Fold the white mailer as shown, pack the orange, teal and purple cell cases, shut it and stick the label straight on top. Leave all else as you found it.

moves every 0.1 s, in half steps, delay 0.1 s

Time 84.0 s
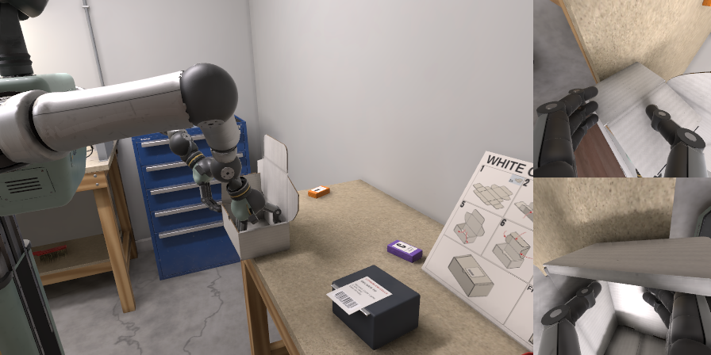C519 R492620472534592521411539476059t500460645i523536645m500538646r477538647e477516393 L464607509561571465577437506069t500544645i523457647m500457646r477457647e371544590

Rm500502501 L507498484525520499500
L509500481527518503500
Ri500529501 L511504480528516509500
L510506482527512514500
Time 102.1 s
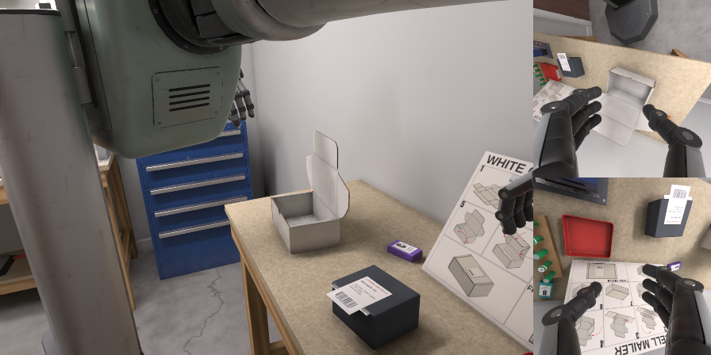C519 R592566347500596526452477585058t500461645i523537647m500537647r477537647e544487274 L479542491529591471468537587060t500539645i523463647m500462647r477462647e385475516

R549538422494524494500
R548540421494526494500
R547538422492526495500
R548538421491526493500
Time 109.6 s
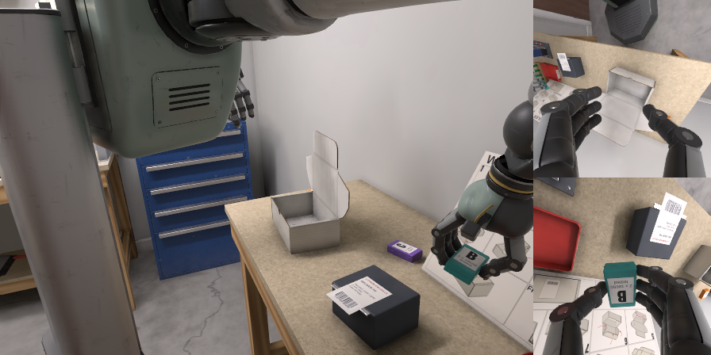C519 R572584376487594532429469563036t500472645i523526646m500525647r477525647e563487290 L479542491529591471468537587060t500539645i523463647m500462647r477462647e385475516

R442496583508474505500e552496565
R446496578508474505500e550496570
R466498548505484504500e529502546
R489496516e507500512
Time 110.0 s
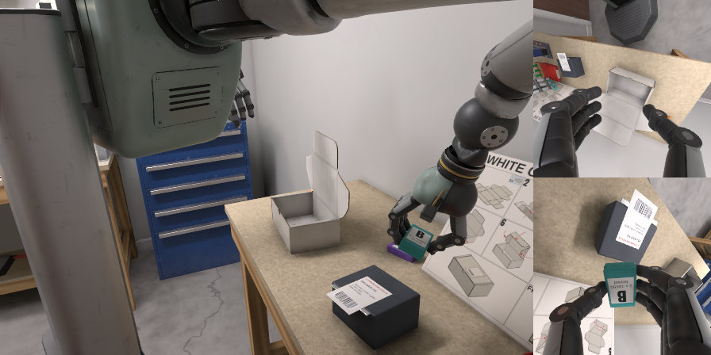C519 R560584393477592533420463547036t500472644i523526646m500525647r477525647e572487302 L479542491529591471468537587060t500539645i523463647m500462647r477462647e385476516

hold
R499498494502500499500
hold
hold
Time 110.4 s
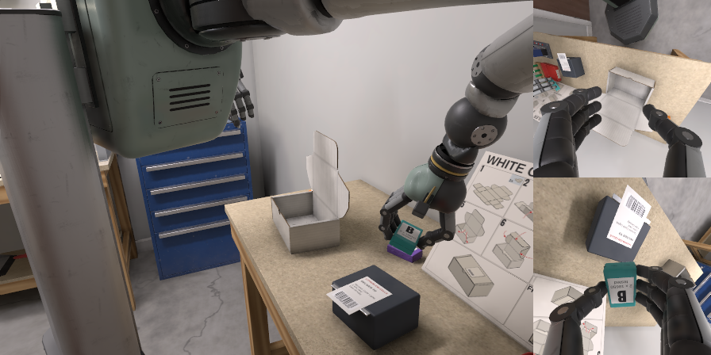C519 R560584394477591533420463547036t500472645i523526646m500525647r477525647e572487302 L479542491529591471468537587060t500539645i523463647m500462647r477462647e384476516

B500505496
B499514490
B498523482
B497532475
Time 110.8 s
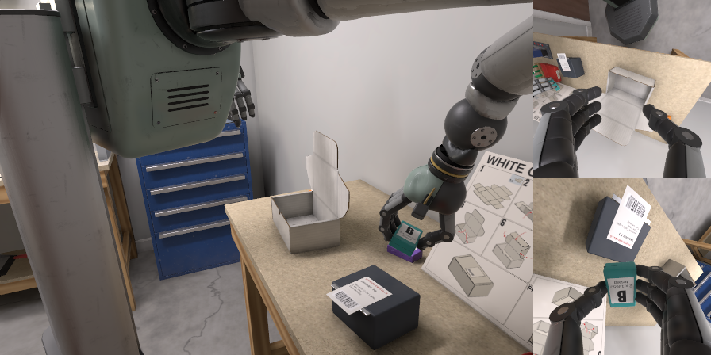C519 R559584394477591534421462548036t500472645i523526646m500525647r477525647e566487302 L480542492528592471470537588060t500539645i523463647m500462647r477462647e385476521

B497541469
B497550464
B496555459
B496560455
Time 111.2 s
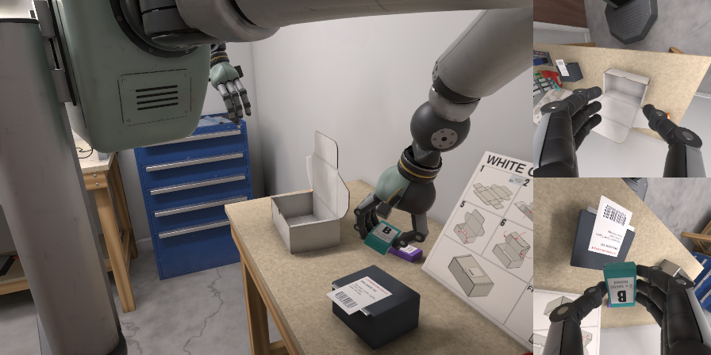C519 R545584397481591536426463556036t500472645i523526646m500525647r477525647e543487305 L477542503525591468479537590060t500539645i523463647m500462647r477462647e386476542

B497563452
B497565451
B497566450
B496567450
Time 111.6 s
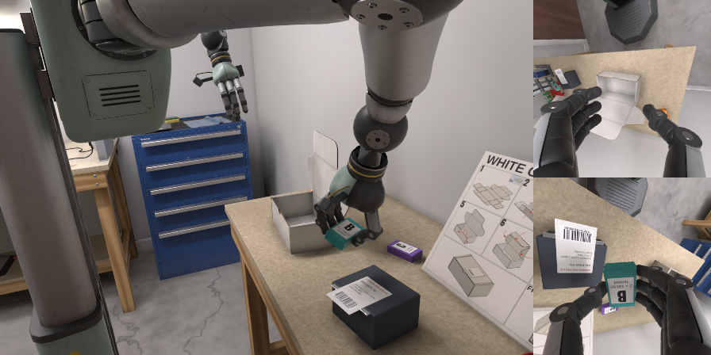C519 R528584403486591538435463566036t500472645i523526646m500525647r477525647e511487313 L476542518520591465492537592060t500539645i523463647m500462647r477462647e392475571

B496563452
B497560454
B497555458
B497548464
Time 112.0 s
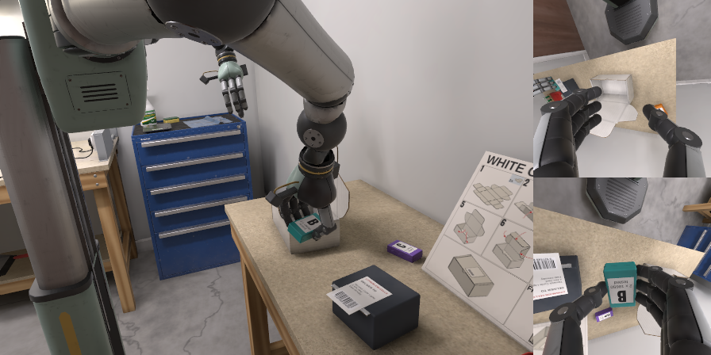C519 R512584412492591540445463575036t500472645i523526646m500525647r477525647e484487324 L477542533515591462506538592060t500539645i523463647m500462647r477462647e401475596

B497541469
B498532476
B498523483
B499514489
